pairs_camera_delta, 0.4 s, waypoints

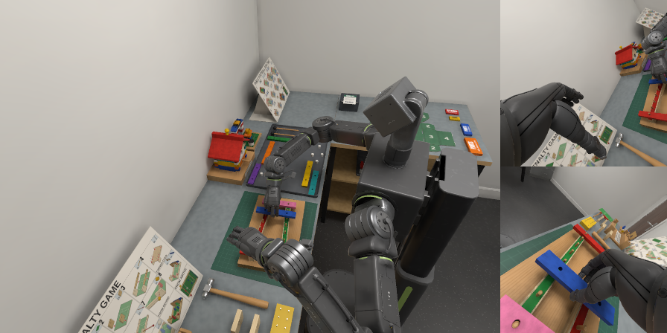R 110 188 1249, 10 75 65, -19 66 -73, 23, tips 13 19 107, 17 55 106, 2 55 106, -8 34 56, -18 33 50. L 1 211 771, -16 54 82, 62 70 -34, 81, tips 13 10 103, 18 -89 104, 3 -90 105, -11 -90 102, -24 -88 86. Base. Camera 1845, -7 -75 -66

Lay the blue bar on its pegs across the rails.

R: position x=+1 y=+7 z=+6 rotation rx=-0.1 ry=+0.1 rz=-0.3 grip=-15 thumb thumb_x=+1 thumb_y=+14 thumb_z=-3 index index_x=+0 index_y=-11 index_z=-3 middle middle_x=+0 middle_y=-4 middle_z=-1 ring ring_x=+0 ring_y=+1 ring_z=-1 little little_x=+0 little_y=+0 little_z=+0 | L: position x=+0 y=+0 z=+0
